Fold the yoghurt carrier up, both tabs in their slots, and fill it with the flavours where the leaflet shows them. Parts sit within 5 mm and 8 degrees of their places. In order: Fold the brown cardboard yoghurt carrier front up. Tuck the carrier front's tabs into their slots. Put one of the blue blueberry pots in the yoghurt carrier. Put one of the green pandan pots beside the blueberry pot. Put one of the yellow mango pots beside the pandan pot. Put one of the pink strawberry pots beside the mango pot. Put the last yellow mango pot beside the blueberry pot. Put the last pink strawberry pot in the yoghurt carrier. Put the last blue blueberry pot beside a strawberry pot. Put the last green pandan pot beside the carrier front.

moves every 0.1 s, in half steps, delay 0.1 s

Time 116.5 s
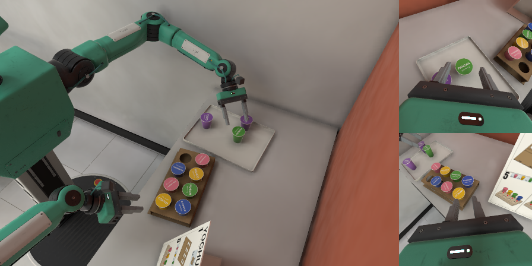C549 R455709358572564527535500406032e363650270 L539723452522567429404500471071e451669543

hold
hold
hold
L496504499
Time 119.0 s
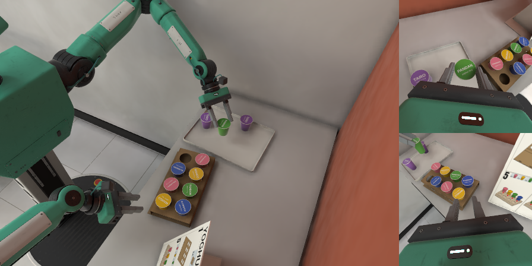C549 R455709357572564527535500406032e363650270 L522713442535567435412500453053e448632539

L411498447
L416502442500504500500
L420502439498512500500
L422504441498516500500
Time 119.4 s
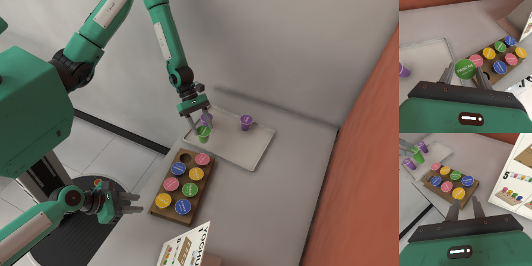C549 R455709357572564527535500406032e363650270 L503713431538567436414500449053e452604518

L430510450500512500500
L442514458500508500500
L460516471e527504460
L477512484e519512482
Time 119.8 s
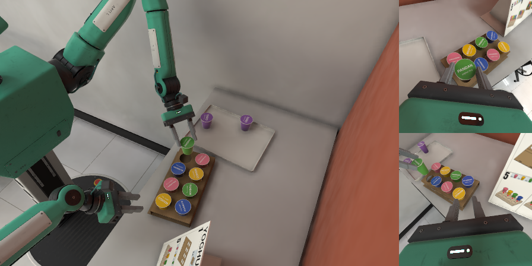C549 R455709358572564527535500406032e363650270 L489716420532567433410500457053e458598503

hold
hold
hold
hold
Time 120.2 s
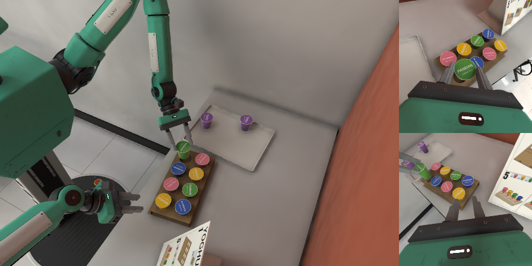C549 R455709358572564527535500406032e363650270 L486717418531567433410500457053e460600501

hold
hold
L500498498
L502498498
hold
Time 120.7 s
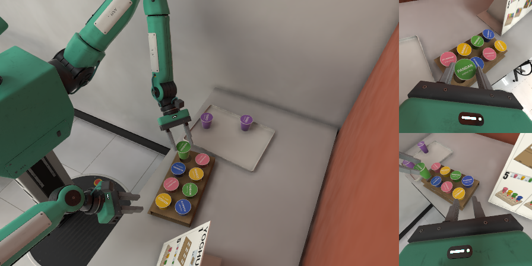C549 R455709358572564527535500406032e363650270 L487717418531567433410500457053e460600501

hold
L499506504
L499518506
L499534508
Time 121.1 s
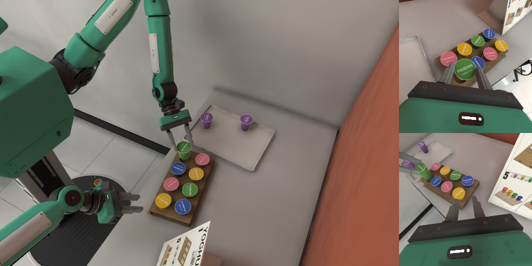C549 R455709357572564527535500406032e363650270 L487719418531567433410500457053e461600501

L501544506
L499546504
L498540502500500500510
L496528501500500500508
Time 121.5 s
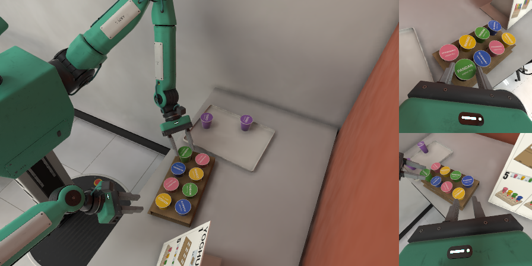C549 R455709357572564527535500406032e363650270 L487728419531567433410500457054e467608500

L496516501
hold
hold
hold
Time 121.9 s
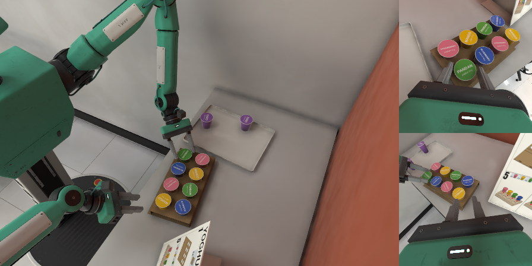C549 R455709358572564527535500406032e363650270 L487731419531567433410500457061e470612499

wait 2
L496488503
L497474507e485480507
L500452510e467466520
L506434511e450458538
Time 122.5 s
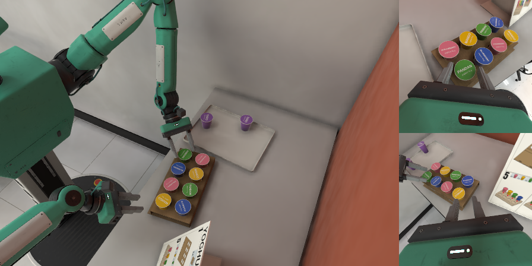C549 R455709358572564527535500406032e363650270 L487729420531567433410499457061e468609500

L521420513e437462554
L532412510
L538412509
L536420510
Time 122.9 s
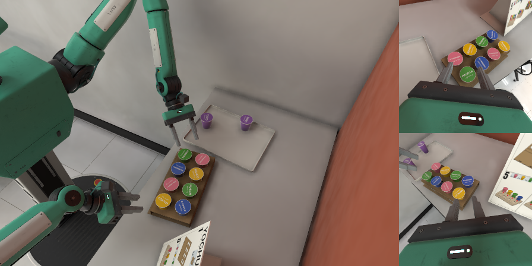C549 R455709358572564527535500406032e363650270 L492713422531567433409500457061e455601511

L528438507
L519458503
L508478501
hold
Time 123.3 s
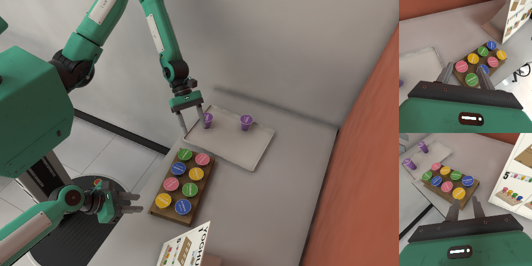C549 R455709358572564527535500406032e363650270 L498700424531567433410499457061e446603523

hold
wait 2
L496496499
hold
L496498499
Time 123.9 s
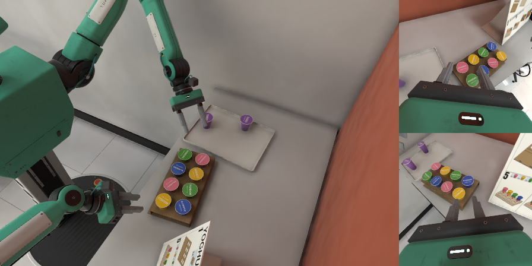C549 R455709358572564527535500406032e363650270 L499699424531567433410499457061e445603523

hold
hold
hold
hold
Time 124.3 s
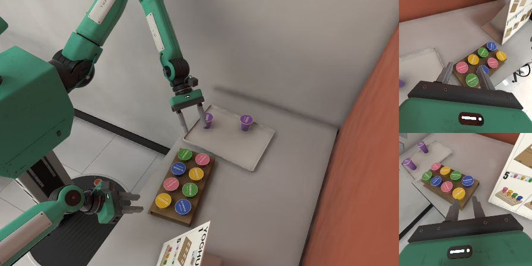C549 R455709358572564527535500406032e363650270 L498699424531567433410499457061e445602523

hold
hold
hold
hold
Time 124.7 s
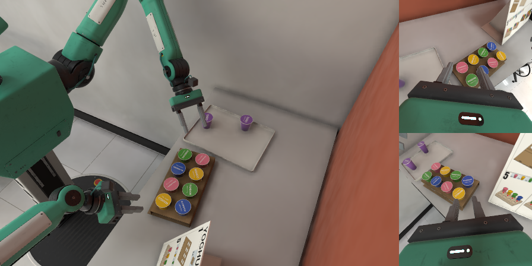C549 R455709358572564527535500406032e363650270 L498699424531567433410499457061e445602523

done
